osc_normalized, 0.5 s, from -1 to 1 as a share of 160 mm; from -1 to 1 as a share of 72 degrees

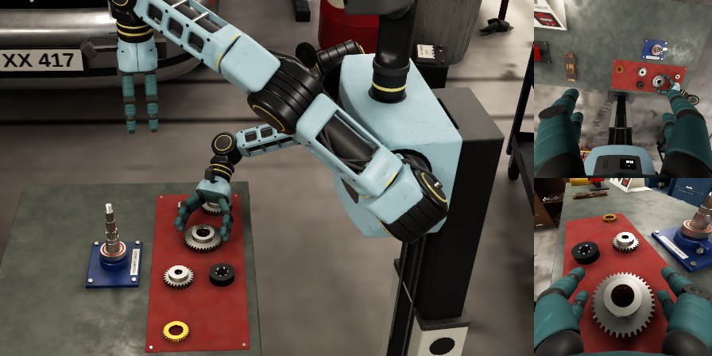R 372 -283 43, 37 79 -50, 90 -43 0, 100, tips 19 -58 131, 19 58 131, -19 58 131, -19 -58 131. L 493 -19 557, 0 0 -100, 0 -100 0, 112, tips 19 66 131, 19 -66 131, -19 -66 131, -19 66 131. Base. Camera 483 1188 1278, -14 -79 -59, -99 16 3

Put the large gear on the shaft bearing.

[-0.003, 0.004, -0.043, 0.000, 0.000, 0.000, -0.76, 0.000, 0.016, 0.000, 0.000, -0.020, 0.000, 0.000, -0.016, 0.000, 0.000, 0.016, 0.000, 0.000, 0.000, 0.000, 0.000, 0.000, 0.000, -1.00, 0.000, 0.000, 0.000, 0.000, 0.000, 0.000, 0.000, 0.000, 0.000, 0.000, 0.000, 0.000, 0.000, 0.000, 0.000]
